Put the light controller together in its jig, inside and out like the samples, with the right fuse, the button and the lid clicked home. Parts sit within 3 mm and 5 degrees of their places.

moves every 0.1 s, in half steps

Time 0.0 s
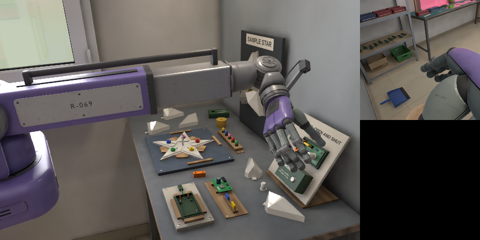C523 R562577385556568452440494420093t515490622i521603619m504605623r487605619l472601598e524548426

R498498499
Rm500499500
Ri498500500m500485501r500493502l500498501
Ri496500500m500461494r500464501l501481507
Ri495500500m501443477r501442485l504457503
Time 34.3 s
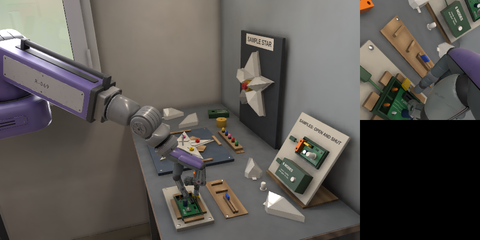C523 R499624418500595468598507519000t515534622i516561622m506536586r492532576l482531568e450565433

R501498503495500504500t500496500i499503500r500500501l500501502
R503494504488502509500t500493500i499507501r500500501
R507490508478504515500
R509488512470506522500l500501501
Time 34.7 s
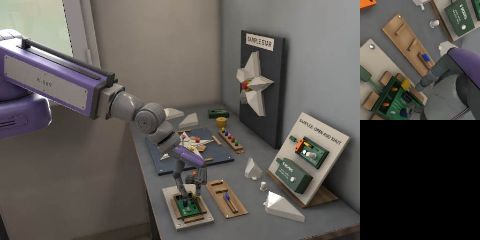C523 R499623419494592460597514517008t515529622i515567623m506536586r492532578l482531569e454563437

R510494515463506519500l500501501
R509504516455504508500l500501501
R508512518453500499500
R509516516454498498500
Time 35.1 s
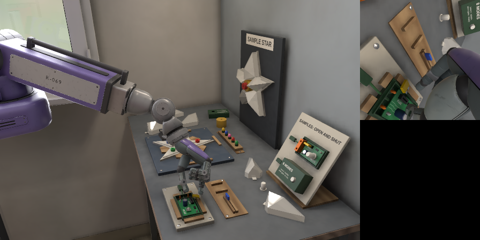C523 R501623420485578439596525509010t515528622i515568623m506536587r492532578l482532570e459567451

R509516514460498499500
R506512510469498499500
R503506506480498499500
hold
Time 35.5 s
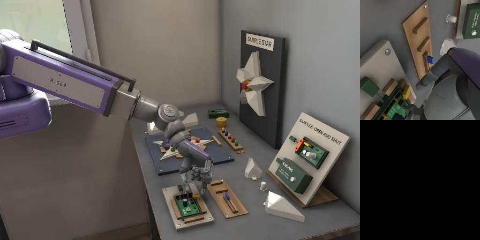C523 R503625423487559420597526504010t515527622i515568623m506536587r492532578l482532570e460575460

hold
hold
hold
R498510499498500499500
R498520499496500500500
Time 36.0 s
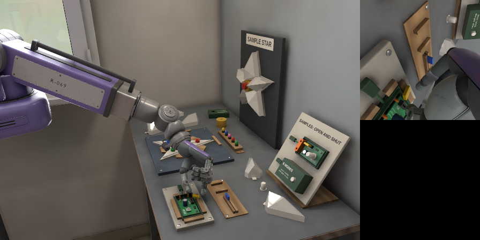C523 R503626423487558420597525503010t515527622i515568623m506536587r492532578l482532570e460576460

R498520499
R501514498
hold
hold
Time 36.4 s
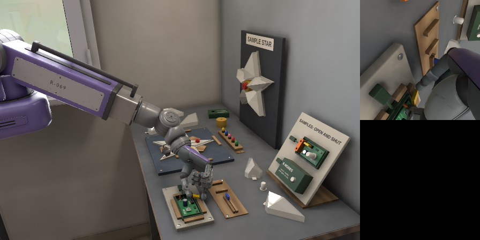C523 R503629422487557419597526503010t515527622i515568623m506536587r492532578l482532570e461579460

R498500499
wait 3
Rt500503500i500495499
Rt500504500i501494499
Rt500504500i500501500
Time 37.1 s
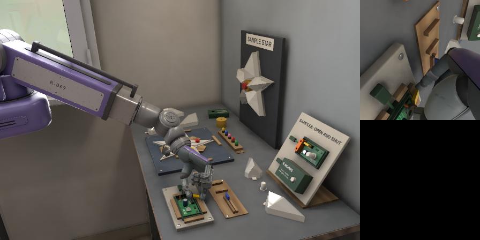C523 R503629422487557419597526503006t515529622i515565622m506536587r492532578l482532570e461579460

Rt500504500i500504500
Rt500502499i500501500
R500500500t501506498i501494499m500499497r500499497l501500498
Rt501509497i501491499m500498496r500499496l502499496
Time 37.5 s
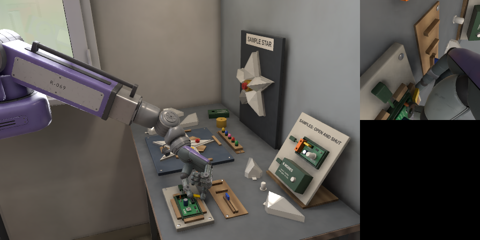C523 R503629422487557419597526503005t515531622i516567622m506536586r492532578l482532570e461579460

Ri501492499m500498496r500499496
Rm500498496r500499496l502499496
Rt501510497i501493498m500498496r500499496l501499496
Rt501511497i501492498m500499496r500499496l501499496
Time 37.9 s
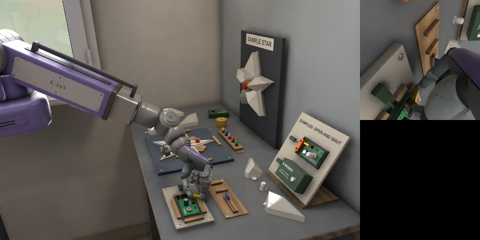C523 R503629422487557419597526503002t515531622i516563622m506534581r492530573l483531564e461579460

Rm500499496r500499496l501500496
Rm501499496r500499496l501500497
Rm501499496r500499496l501500497
Rm500499496r500499496l500500498
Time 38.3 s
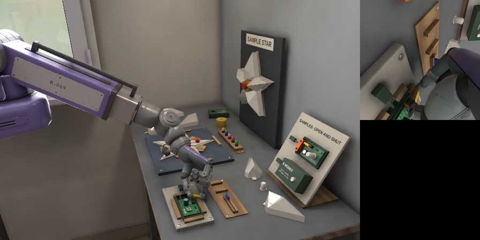C523 R503629422487557419597526503001t515532622i516563622m507532575r492529568l484530559e461579461

Rm500499496r500500496l500500498
R501496498
R500492496m500500497r500500497l500501499
R500488496
